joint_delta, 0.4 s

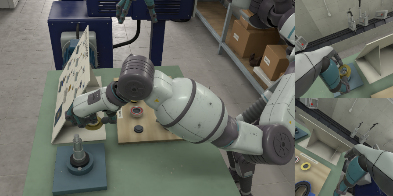R joints 120 41 -69 116 66 -98 69, 693 -85 1198, 0 0 -100, 100 0 0, 119, tips 21 -14 152, 30 130 154, 6 130 155. L joints 84 44 -23 80 59 -84 18, 881 415 1082, -1 -26 -97, -100 -1 1, 29, tips 24 -24 136, 24 -91 137, 9 -56 79. Torso joints 435. Base. Camera 842 1037 1658, -15 -78 -61, -99 14 5

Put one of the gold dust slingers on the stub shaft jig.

R500500501501501500501500t500500500i500500500 L553459480384476533438485t500495499i500505498m500500501 B500500500
